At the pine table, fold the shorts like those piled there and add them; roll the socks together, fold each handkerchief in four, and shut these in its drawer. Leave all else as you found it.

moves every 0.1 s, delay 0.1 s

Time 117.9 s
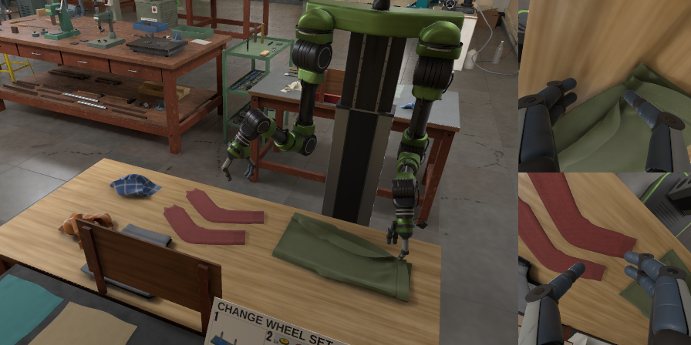C532 R488710578500600500594500535056t500463646i512536646m488536647e554701637 L635750523500600502505502400072t500537645i512449647m488448647e667699619

Li500492500m500492500
Li500493500m500493500
Li500494500m500493500
Li500494500m500494500
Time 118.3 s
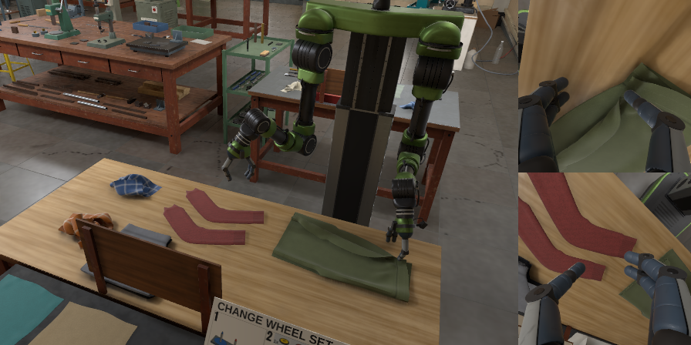C532 R489710578500600500594500535056t500463646i512536646m488536647e554701637 L635750523500600502505502400080t500537645i512440647m488439647e667699619

Li500494500m500494500
Li500494500m500494500
Li500494500m500494500
Li500495500
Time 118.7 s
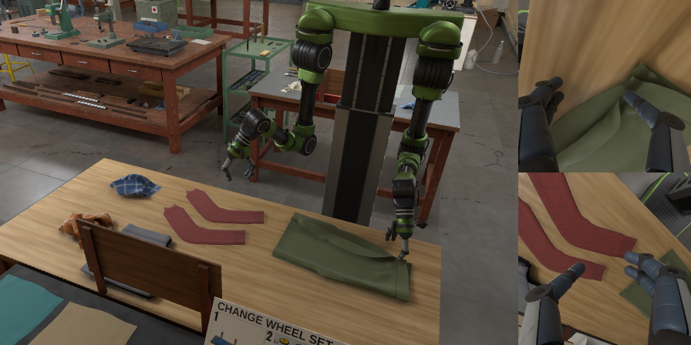C532 R489710578500600500594500535056t500463646i512536646m488536647e554701637 L635750523500600502505502400090t500537645i512430647m488429647e667699619

hold
Li500499500
L500499500
L499499500500498500500
L498499499500496500500
L497500498500494500500
L496500497501492500500
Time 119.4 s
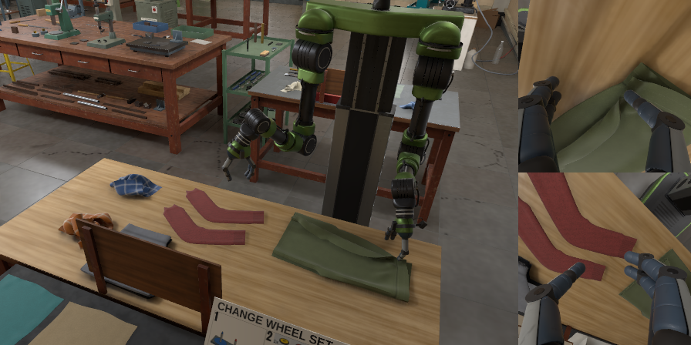C532 R489710578500600500594500535056t500463646i512536646m488536647e554701637 L635749523500600502508502400091t500537645i512429647m488429647e667699618

L494500497501490500500
L491499497501488501500
L489499496501486501500
L487500496502484500500
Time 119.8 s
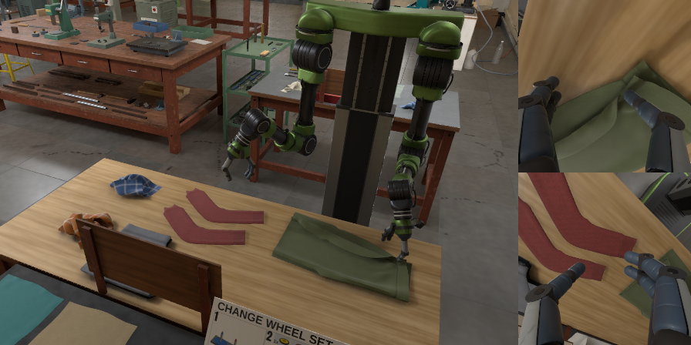C532 R489710578500600500594500535056t500463646i512536646m488536647e554701637 L632749521499600503520503402091t500537645i512429647m488429647e666700614

L485500497502483500500
L483500498501483500500
L482501500501485501500
L482502502501487501500
